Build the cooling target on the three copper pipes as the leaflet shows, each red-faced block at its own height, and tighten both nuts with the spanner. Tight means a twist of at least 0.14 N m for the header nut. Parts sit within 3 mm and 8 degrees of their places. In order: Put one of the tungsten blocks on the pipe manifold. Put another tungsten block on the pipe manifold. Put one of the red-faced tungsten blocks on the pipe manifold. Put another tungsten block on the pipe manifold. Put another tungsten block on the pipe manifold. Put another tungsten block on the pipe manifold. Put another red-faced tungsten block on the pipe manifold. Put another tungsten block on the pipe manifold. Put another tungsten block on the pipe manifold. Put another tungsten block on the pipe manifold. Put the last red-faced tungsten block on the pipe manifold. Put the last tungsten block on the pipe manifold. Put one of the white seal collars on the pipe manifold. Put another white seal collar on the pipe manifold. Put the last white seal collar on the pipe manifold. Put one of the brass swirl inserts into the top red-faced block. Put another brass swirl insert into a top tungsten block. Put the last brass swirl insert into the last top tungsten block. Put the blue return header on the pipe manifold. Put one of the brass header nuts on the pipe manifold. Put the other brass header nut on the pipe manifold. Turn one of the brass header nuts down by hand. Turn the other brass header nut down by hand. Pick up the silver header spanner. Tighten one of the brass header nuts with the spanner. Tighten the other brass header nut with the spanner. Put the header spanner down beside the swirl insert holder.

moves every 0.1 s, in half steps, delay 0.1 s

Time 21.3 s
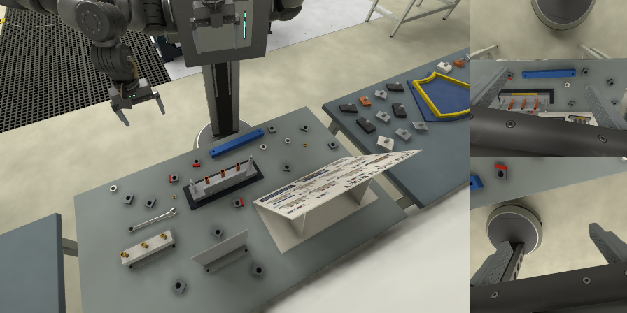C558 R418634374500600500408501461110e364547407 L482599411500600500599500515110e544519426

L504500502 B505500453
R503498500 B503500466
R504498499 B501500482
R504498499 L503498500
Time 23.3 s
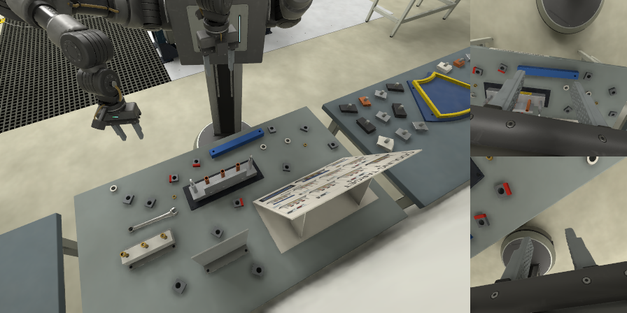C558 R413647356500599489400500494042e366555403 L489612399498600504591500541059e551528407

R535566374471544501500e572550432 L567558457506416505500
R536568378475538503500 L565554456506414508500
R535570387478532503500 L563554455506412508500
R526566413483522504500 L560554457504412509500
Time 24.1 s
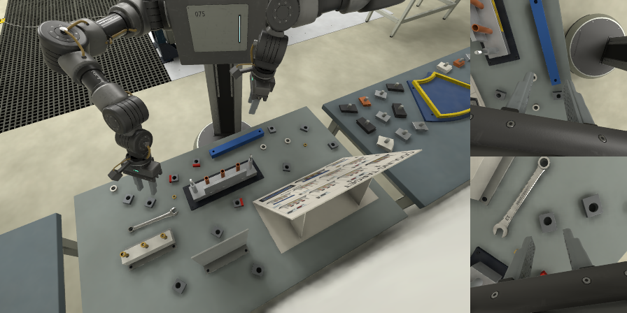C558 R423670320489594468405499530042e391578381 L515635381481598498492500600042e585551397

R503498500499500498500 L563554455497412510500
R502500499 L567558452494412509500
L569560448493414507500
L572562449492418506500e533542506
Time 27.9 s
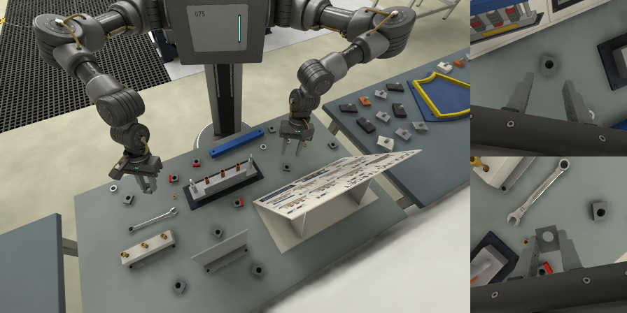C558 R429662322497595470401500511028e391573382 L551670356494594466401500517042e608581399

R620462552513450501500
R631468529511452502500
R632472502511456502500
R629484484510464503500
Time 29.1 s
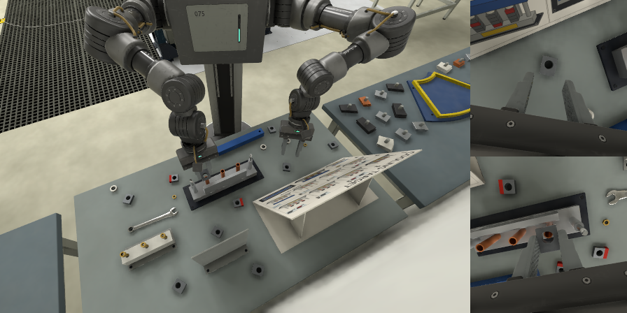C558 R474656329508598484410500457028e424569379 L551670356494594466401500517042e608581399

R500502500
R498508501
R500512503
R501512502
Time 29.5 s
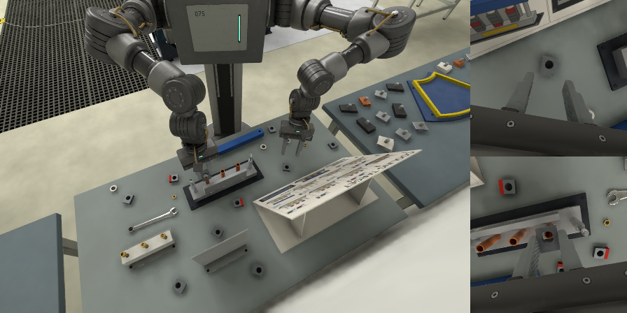C558 R474657328507598484410500457028e424570378 L551670356494594466401500517042e608581399

R500510500
R500510500
R500510500
R500510503
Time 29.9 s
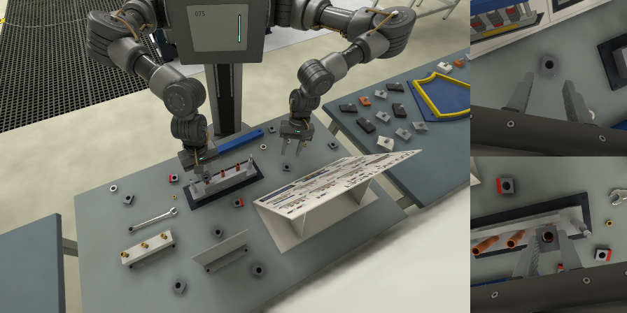C558 R474660329507598484410500457028e424572378 L551670356494594466401500517042e608581399

R499506506
R497504510
R496502508493500497500e481494501
R498504504487500495500e468498500
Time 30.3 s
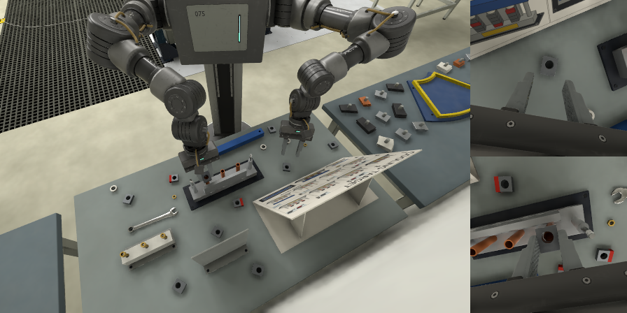C558 R474661329508598483410500457028e422572378 L551670356494594466401500517042e608581399

R500506503484500492500
R500508500484500492500
R500508500487500492500
R500508500491500494500
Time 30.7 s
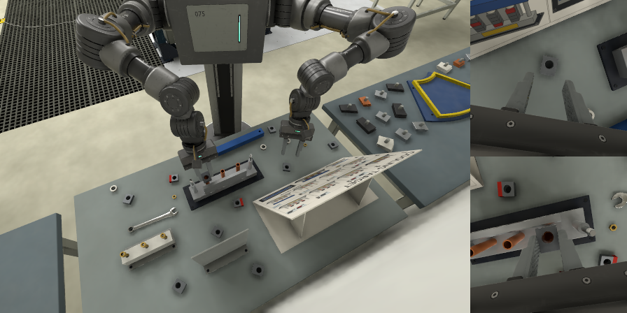C558 R474663329512596473410500457028e417573378 L551670356494594466401500517042e608581399

R500506500495500496500
R500508500
R500510500
R500512500
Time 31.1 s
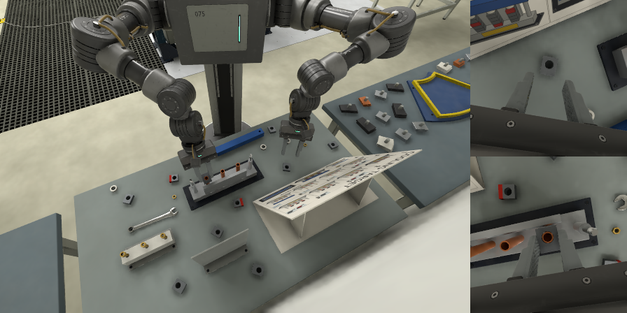C558 R474665329515594469410500457028e414575377 L551670356494594466401500517042e608581399

R501512502
R500510503
R498510501
R500510500
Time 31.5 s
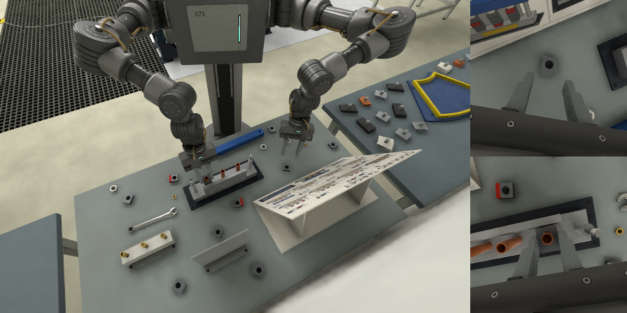C558 R474668329515594469410500457028e414577377 L551670356494594466401500517042e608581399

R500510500
R500510500
R498512501e504502499
R498512501
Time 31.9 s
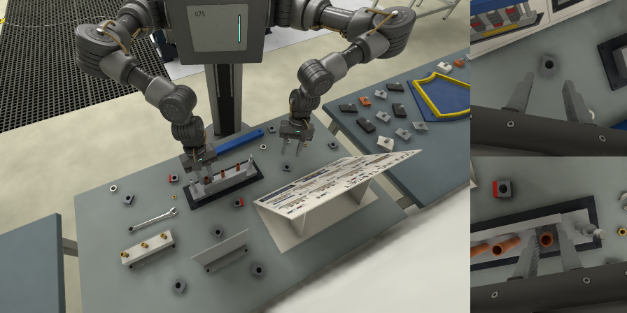C558 R474670329515594469410500457028e414578377 L551670356494594466401500517042e608581399

R501510502
R501510502
R500510500
R500510500
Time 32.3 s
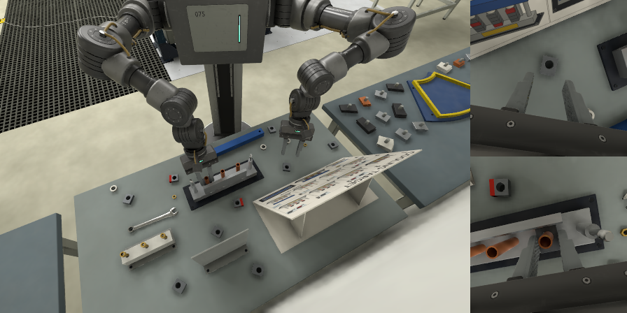C558 R474673329515594469410500457028e415579376 L551670356494594466401500517042e608581399

R500510500
R498512501
R498510501
R500510500
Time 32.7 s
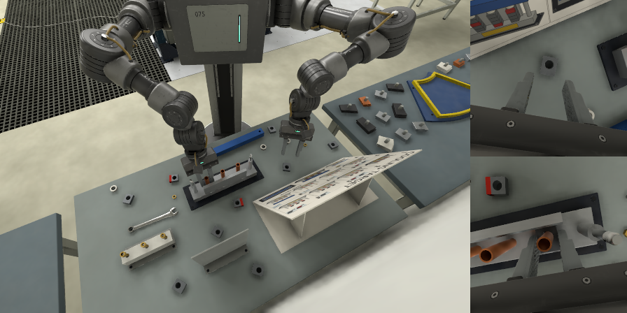C558 R474675329515594469410500457028e415581376 L551670356494594466401500517042e608581399

R500510500
R501508502
R500504500
R500500500
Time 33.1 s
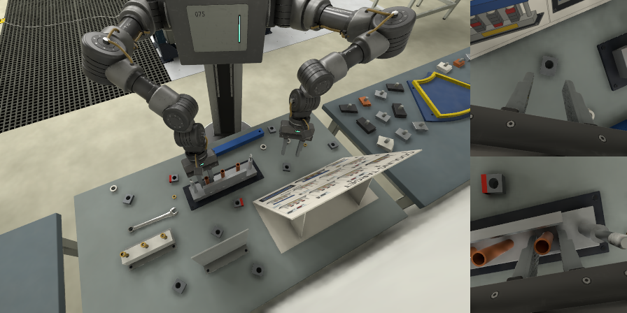C558 R474677329515594469410500457028e415582376 L551670356494594466401500517042e608581399

hold
hold
L497520492
L497540485
L496556481e482534481
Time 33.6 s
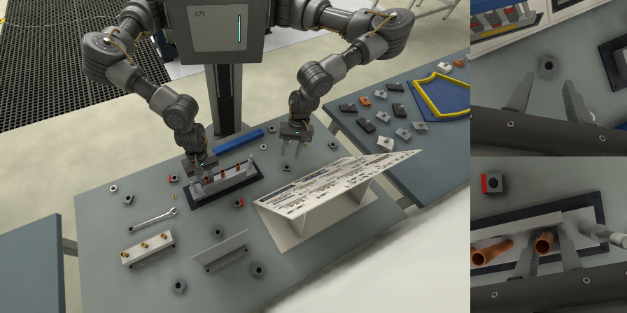C558 R474677329515594469410500457028e415583376 L551673355494594466401500517042e607582398

L497556478500498500500
L497550482
L498536487
L497520492
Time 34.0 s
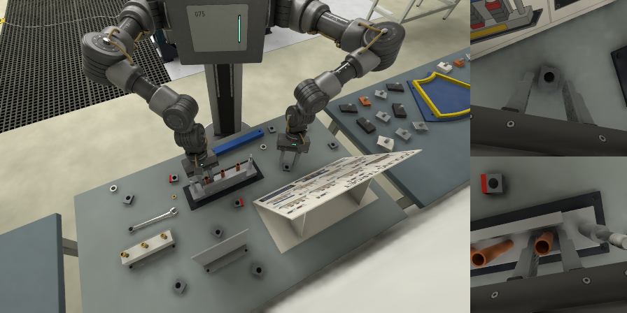C558 R474677329515594469410500457028e415582376 L550683351494594467401500516042e604589395

hold
L500500500
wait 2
R500500500500500500515 L500498500500500500460
L500498500500500500460
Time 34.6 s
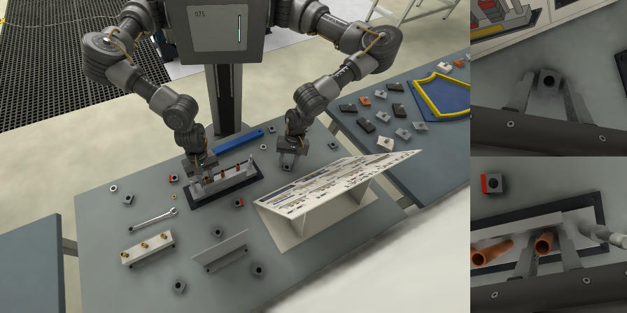C558 R474677329515594469410500457028e415582376 L550685351494594466401500516042e604591395

L500500500500500500460
hold
L500500500500500500472
hold
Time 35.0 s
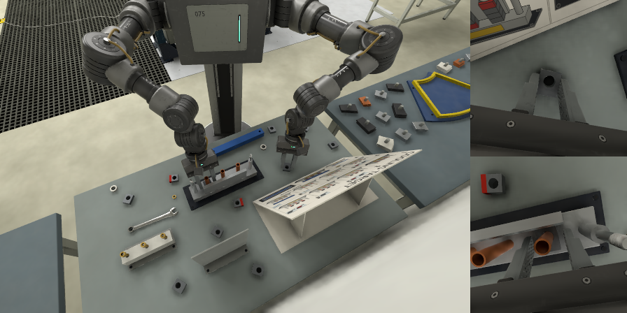C558 R474677329515594469410500457043e415583376 L550685350494594466401500516028e604591395

R500486500 L498486501
R500458500 L498462501
R500426503 L497428500502496499500
R496400508501496502500 L493398500503488498500
R485408523505480504500 L482380498504482499500e472412498
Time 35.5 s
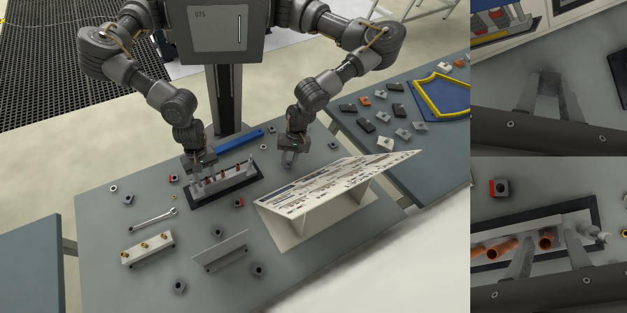C558 R474670329515594469410500457043e414577377 L550678350495594467401500515027e604586395

R464440550509458506500 L470374497507476500500e454408494
R444480570513436511500 L453382492509470499500e432406487
R432504570516420516500 L429394487509466499500e404402483
R423516555517412520500 L407420483510466500500e376408478
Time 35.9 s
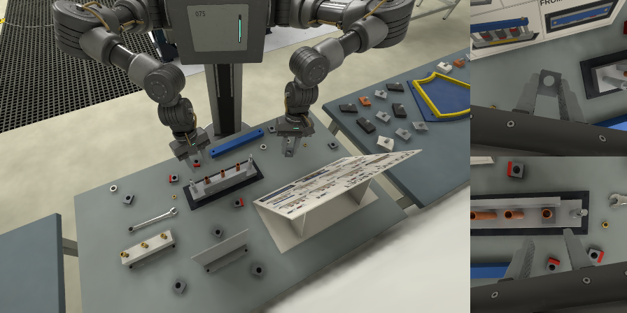C558 R466657340518596480429499430043e403565382 L543652349501596471400500496027e591564393

R417520528513410522500 L392450479510466500500e361436474
R412524501510412525500 L382480476510466500500e357476469
R408528477507414524500e500518493 L377504475508468501500e361508467
R420538471504428519500e497540485 L383530478507472503500e373530470
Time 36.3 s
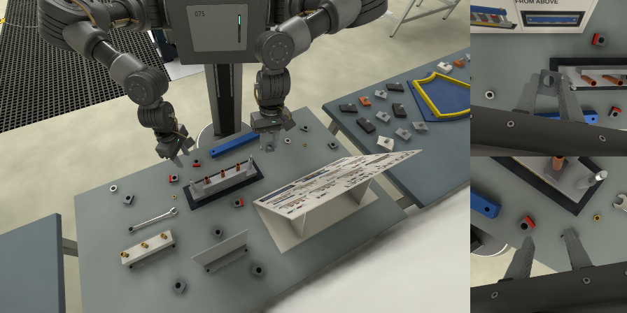C558 R449661344508600497483499401043e401564382 L521643345507598479404501473027e562557387

R444550476502450513500e496552483 L397554480505476504500
R470544489499472508500e502536489 L426568486504484502500
R490522497499488506500e501520494 L461568493501490502500
Re503504498 L490550500
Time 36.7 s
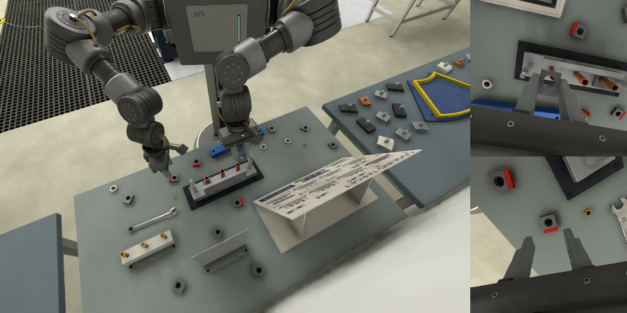C558 R439669340501600500514500401043e400571380 L503653341508598484409501459027e546564383

L501524502
hold
hold
hold
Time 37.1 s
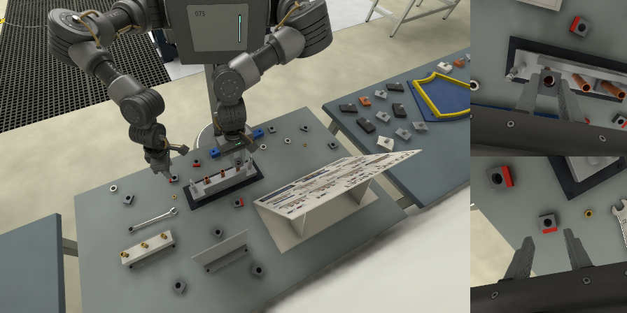C558 R439669340500600500515500401043e401571380 L501659341508598484409500457027e544569382

hold
hold
hold
L501496502
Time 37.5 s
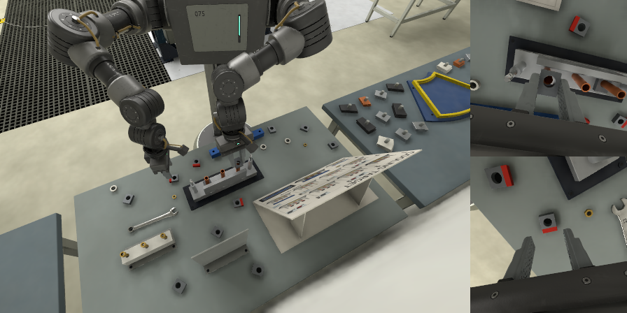C558 R439669340500600500515500401043e401571380 L501659341508598484409501458027e544569382

hold
hold
hold
L500502500
L500506500
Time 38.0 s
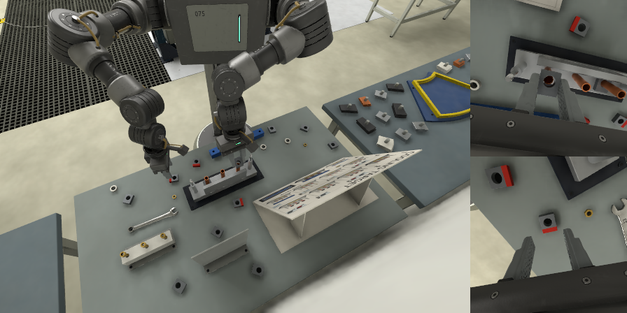C558 R439669340500600500515500401043e401571380 L501659341508598484409501458027e545569382

L500510500
L500510503
L497506507
L497502510
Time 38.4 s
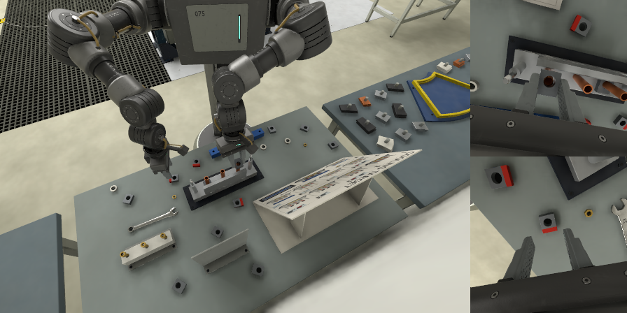C558 R439669340500600500515500401043e401571380 L501661341508598484409501458027e544570381

L499504506493500497500
L498506504487500495500
L500508503483500493500
L498508501481500491500
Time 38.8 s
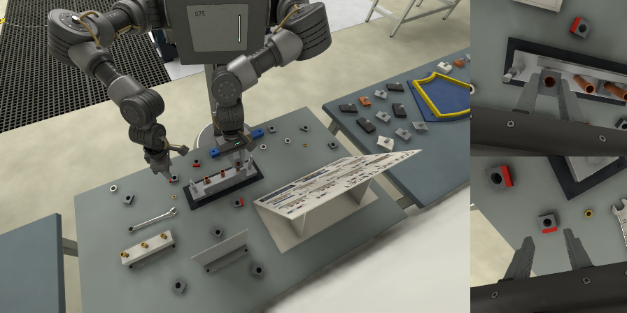C558 R439669340500600500515500401043e401571380 L501663342511596476409500458027e543570381

L500506500488500494500
L500506500492500496500
R500500500 L501508502
L501510502
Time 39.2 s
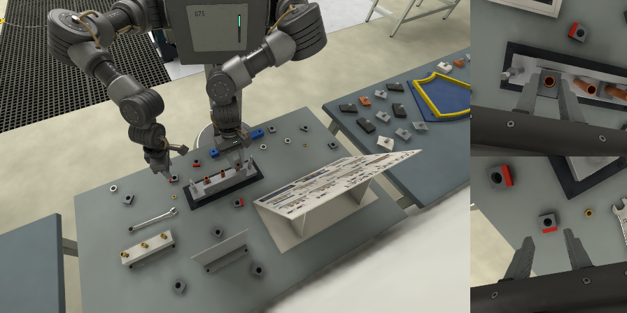C558 R439669340500600500515500401043e401571380 L501664342515594469409500458027e542571381

L500510500
L500510500
L498510501
L500510500
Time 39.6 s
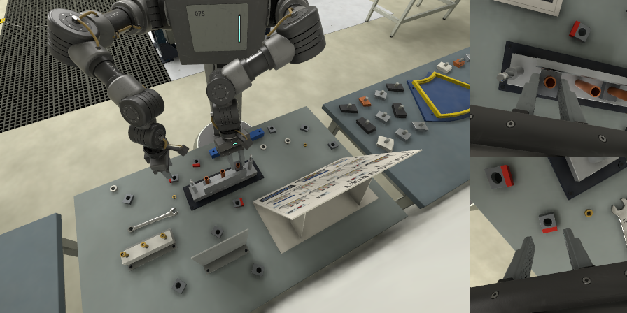C558 R439669340500600500515500401043e401571380 L501667342515594469409500458027e541573381

L500512500
L501512502
L501510502
L501510502
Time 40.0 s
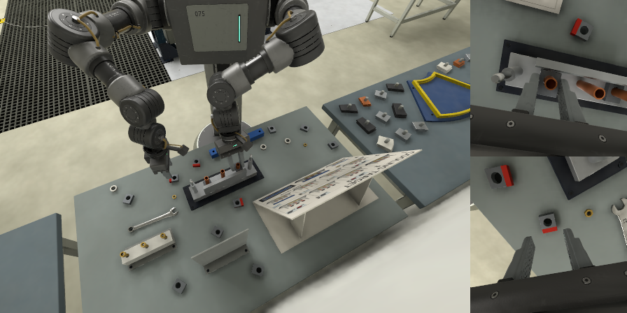C558 R439669340500600500515500401043e401571380 L501669342515594469409500458027e541574381

L500510500
L500512500
L500512500
L501510502
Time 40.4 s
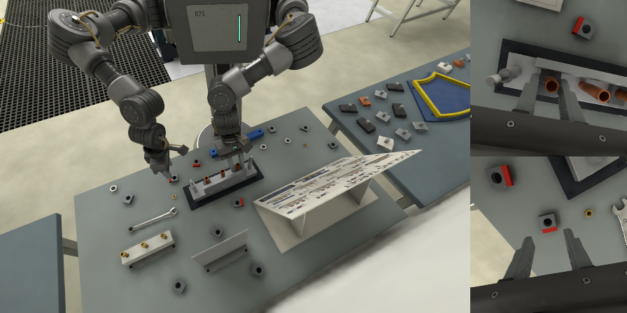C558 R439669340500600500515500401043e401571380 L501672342515594469409500457027e541576380

L500510500
L498510501
L498510501
L500510503
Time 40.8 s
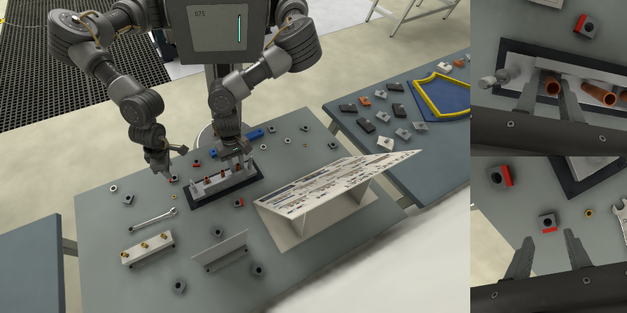C558 R439669340500600500515500401043e401571380 L501674342515594469409500458027e540578380

L501512502
L500512500
L500510500
L500506500
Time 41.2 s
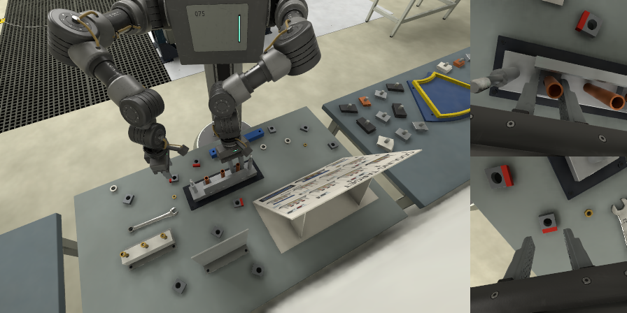C558 R439669340500600500515500401043e401571380 L501677342515594469409500458027e540580380

hold
hold
R500522500
R500544500
R500562500
